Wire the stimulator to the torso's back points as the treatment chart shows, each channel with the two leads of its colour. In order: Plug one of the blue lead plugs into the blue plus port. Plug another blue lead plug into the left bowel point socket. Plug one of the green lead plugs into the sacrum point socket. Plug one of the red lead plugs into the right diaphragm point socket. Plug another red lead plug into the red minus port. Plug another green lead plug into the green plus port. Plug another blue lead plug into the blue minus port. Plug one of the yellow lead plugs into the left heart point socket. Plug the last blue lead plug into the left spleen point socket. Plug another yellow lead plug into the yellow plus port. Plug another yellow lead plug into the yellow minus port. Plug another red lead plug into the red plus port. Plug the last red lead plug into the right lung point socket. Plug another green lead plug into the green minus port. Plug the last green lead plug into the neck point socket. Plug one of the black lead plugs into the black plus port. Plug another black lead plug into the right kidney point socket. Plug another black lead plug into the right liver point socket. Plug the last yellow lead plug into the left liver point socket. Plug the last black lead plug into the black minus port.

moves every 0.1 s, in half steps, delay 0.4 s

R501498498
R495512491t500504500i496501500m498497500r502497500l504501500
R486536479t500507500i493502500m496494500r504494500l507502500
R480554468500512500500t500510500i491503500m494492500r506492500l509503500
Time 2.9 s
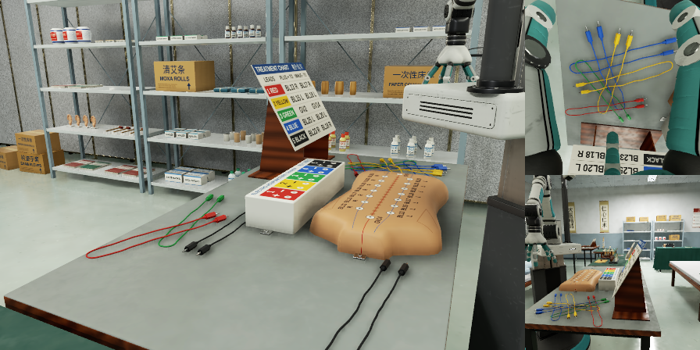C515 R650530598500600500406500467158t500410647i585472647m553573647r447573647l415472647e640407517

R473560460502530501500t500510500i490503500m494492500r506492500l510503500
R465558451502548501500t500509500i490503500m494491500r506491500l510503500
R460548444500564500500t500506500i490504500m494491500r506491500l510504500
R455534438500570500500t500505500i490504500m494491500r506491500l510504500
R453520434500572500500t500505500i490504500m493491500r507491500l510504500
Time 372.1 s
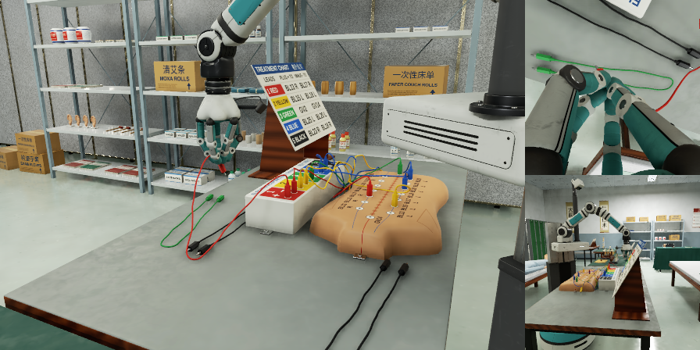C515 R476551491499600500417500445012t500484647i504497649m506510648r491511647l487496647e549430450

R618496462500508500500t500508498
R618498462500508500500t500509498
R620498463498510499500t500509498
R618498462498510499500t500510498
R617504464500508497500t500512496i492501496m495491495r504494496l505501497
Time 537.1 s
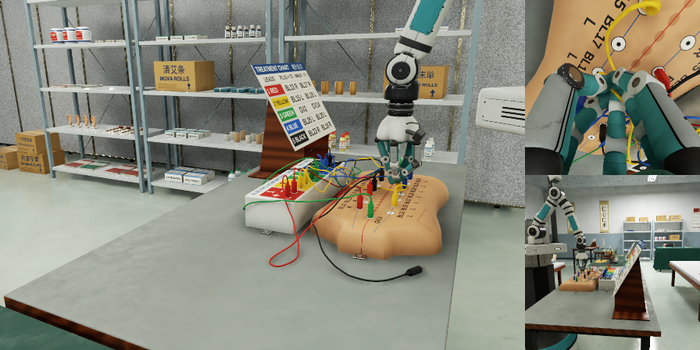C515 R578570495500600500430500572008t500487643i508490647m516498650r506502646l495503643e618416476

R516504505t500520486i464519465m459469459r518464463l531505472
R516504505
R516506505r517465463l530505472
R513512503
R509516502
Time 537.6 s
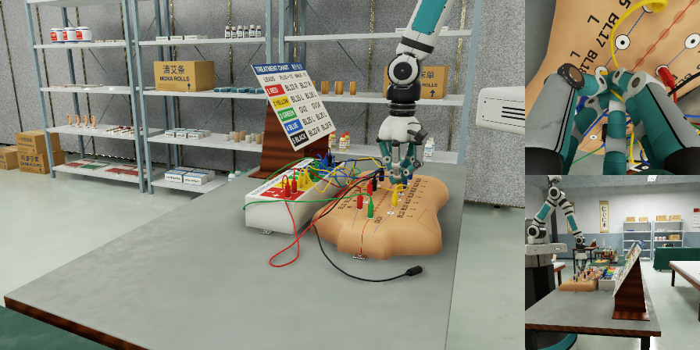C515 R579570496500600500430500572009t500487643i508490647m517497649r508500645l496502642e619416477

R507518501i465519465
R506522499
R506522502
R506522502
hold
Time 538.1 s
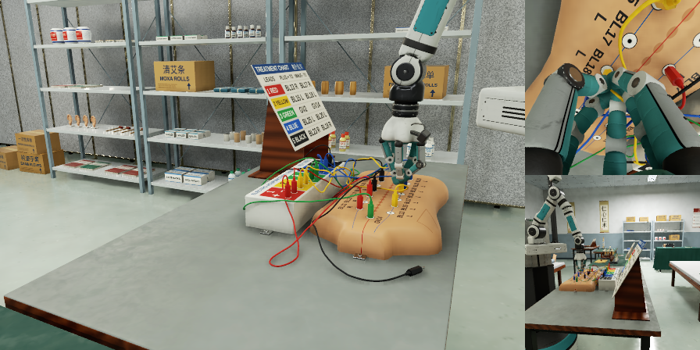C515 R581571497499600500430500572010t500487643i507490646m517497649r508500645l497502642e619416478

hold
R506512502t500518488i468515470m463470463r516470469l526504476
R507502501t500509495i482510485m471485479r503488490l511500490
R507500501t500498502i502503497m488504493r488507500l492494501
R506500499t500494504i510500500m496516497r483515503l485492504
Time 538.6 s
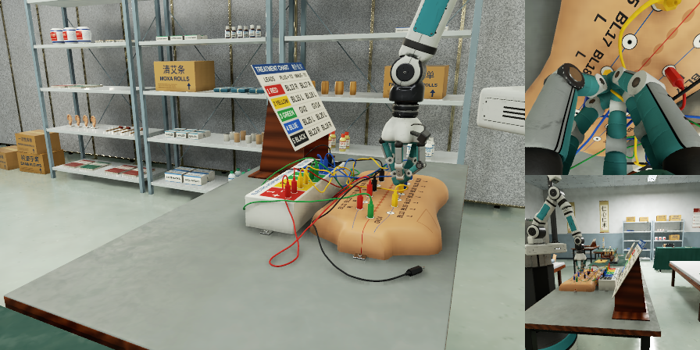C515 R581571497499600499430500572010t500487643i507490646m517496649r509500645l497503642e619416478

R505500497t500493504i511501501m494518497r477519504
R507500495t500495503m497513499r481517501l491493504
R508502494i505503502m499507500r489507500l492494504
R508502494t500500501r498500500l493494504
Rt500501500r502497501l498499501
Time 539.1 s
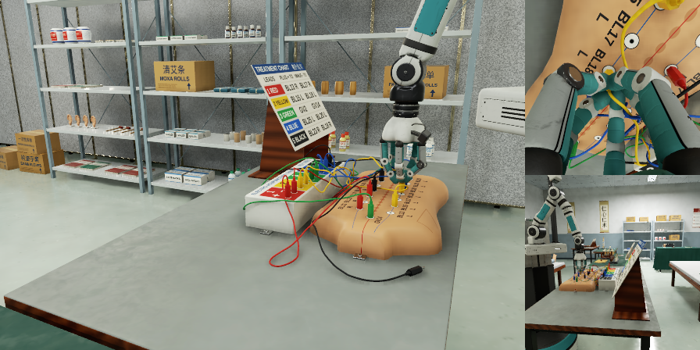C515 R581571497500600500430500572014t500482646i513492645m513508646r496511646l488499643e620416478

R504498498
Rr502498500
Rl501501500
Rr501499500
R503504500
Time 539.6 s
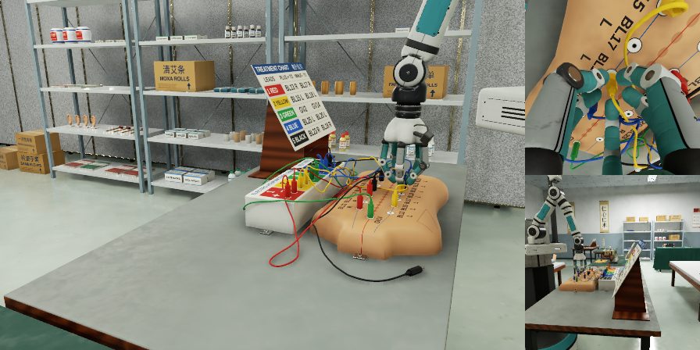C515 R582571496500600500430500572023t500481647i519494647m512515646r487517647l481493647e620416477

R503512500
R503512500
hold
hold
Rt500501500i499500500r501499500l501500500
Rt500505500i496501500m498498501r503497500l505502500
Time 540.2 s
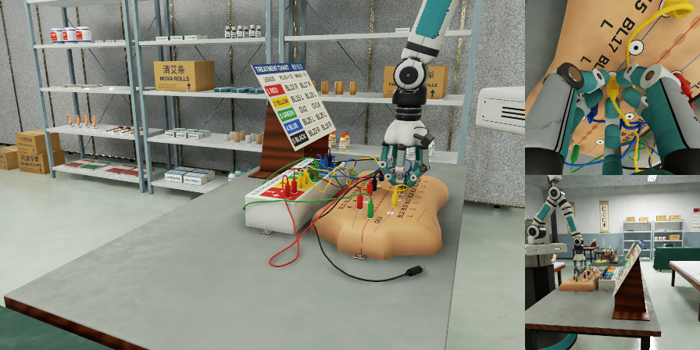C515 R583573496500600500430500572022t500481647i518494647m512515646r489515647l481494647e618417478

R501500498t500506500i495501500m497497501r503496500l506502500
Rt500506499i494502499r503495499l506502499
Rt500506499i494502499m496495499r503495499l507502499
Rt500505499i495502499m496495499r500499499l506502499
Rt500501500i495501500m496495499l501500499
Rt500507496i490503495m493491494r507491494l511503494
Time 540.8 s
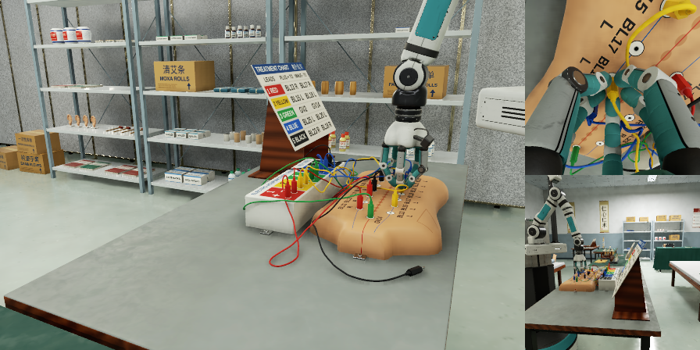C515 R582574496500600500430500572013t500487647i513496647m509513647r491512647l487496647e618417478

Rt500518489i476507483m485478482r516478483l525508482
Rt500522486i472509477m482475477r519474479l530510477
R503498500t500521486r518476479
hold
hold
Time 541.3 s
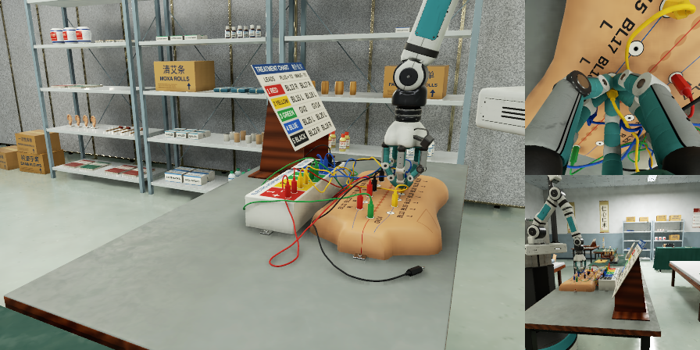C515 R582574496500600500430500572008t500489646i510497647m507510647r492510646l489496647e618417478

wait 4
R503500500
R503504500
R501508498
R501512498t500522484i470509475m481474474r520474475l532510474
R503514500t500525481i468510471m479471470r522471471l534511470
R503514500t500527479i465511467m477469466r524469467l537512466
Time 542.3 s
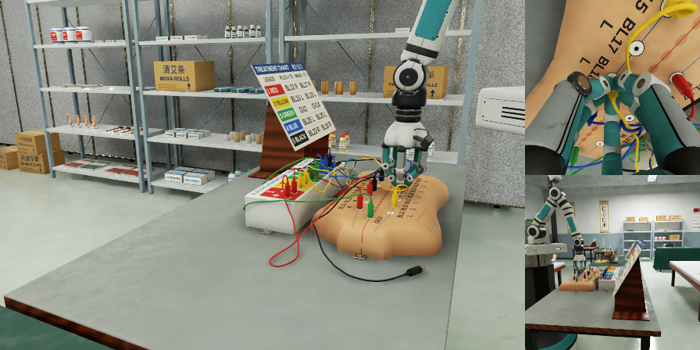C515 R583574496500600500430500572007t500490646i510497646m507510647r492509646l490497647e618417478

R501510498
R501510498
hold
hold
R503506500t500526480i466511469m478470468r523470468l536512467
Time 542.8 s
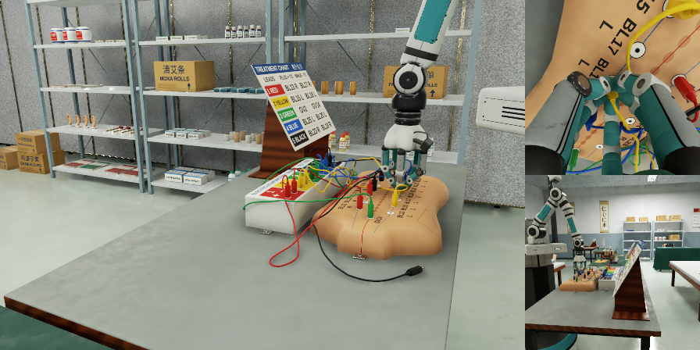C515 R582575496500600500430500572006t500491646i509497646m507509646r492509646l490497646e616418479

R503502500t500516487i476507480m484479479r517479479l526509479
Rt500499497i497501495m496496494r505496494l505502494
R501502498t500488501i510496501m505508500r496508501l490497500
R503500497t500487501i512496501m506509500r495510501l488497500
Rt500489502i513496502m507510501r495510502l488497501
Rt500496501i507498501m504505501l493498501
